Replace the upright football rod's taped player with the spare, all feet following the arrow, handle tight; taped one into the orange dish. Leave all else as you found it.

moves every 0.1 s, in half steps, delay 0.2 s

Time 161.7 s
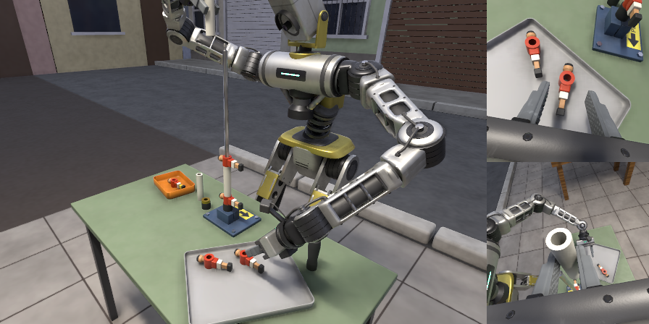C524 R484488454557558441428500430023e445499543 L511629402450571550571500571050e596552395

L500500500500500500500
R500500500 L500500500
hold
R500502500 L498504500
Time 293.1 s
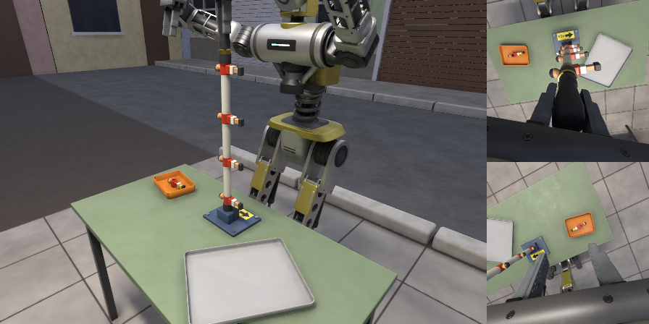C524 R442503507480597488447499585055e441484576 L489500458500600499528499404031e544465415

L501502504500604500500
L500502502500568500500
L500502502500526500500
hold
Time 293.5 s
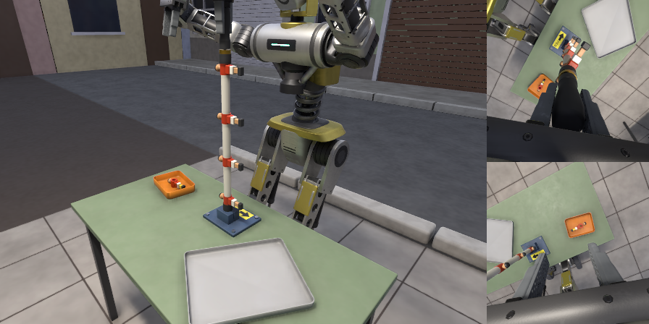C524 R442503507480597488447499585055e441484576 L489500458500600499453499412031e541469414

hold
L500502502500454500514e511486503
L500502502500408500500
L500502502500390500500
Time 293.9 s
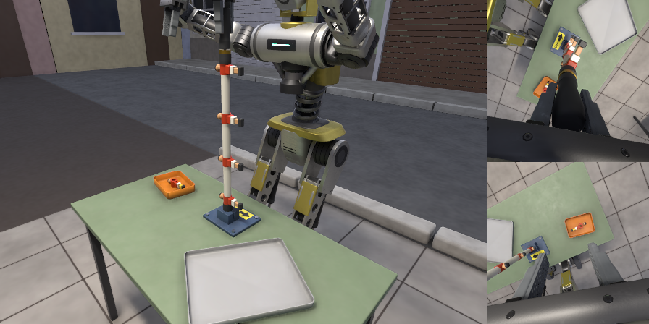C524 R442503507480597488447499585055e441484576 L489500458500600499452499412031e540470414

L500498500500390500500e523468511
L500498498500392502500
L500498500500392502500
L500500500502390500500e521470518
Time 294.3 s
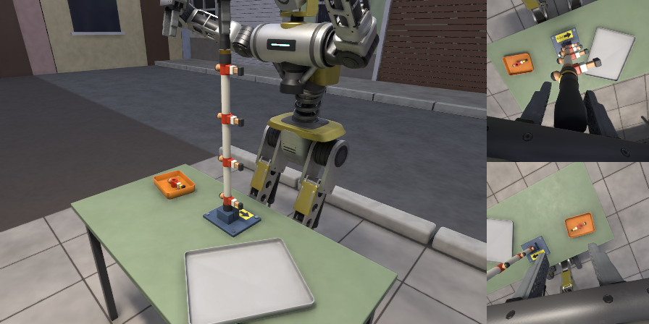C524 R442503507480597488447499585055e441484576 L489500458500600499531499405045e544464416

L500500500500390500500
L500500500500392500500
L500500500500392500500e520472522
L500500500500392500500
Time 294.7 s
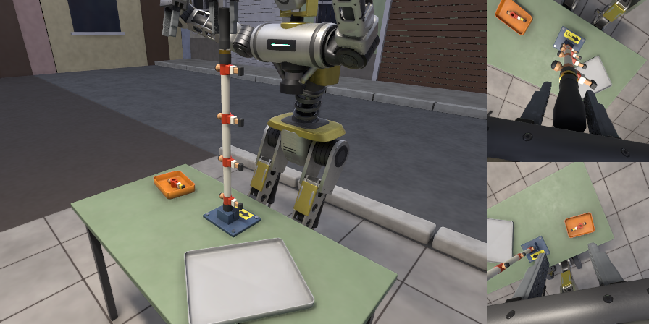C524 R442503507480597488447499585055e441484576 L489500458500600500591500459045e549457420

L500498500500392500500e521470528
L500500500500392500500
L500500500500390500500
L500500502500390500500e519472536
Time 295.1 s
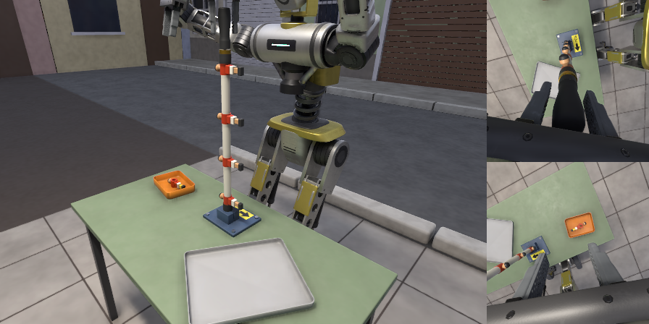C524 R442503507480597488447499585055e441484576 L489500458501600500592499539045e553451425

L500498500500392500500
L500498500498392500500
L500500500500392500500e509488518
L500500500500392500500e502498500
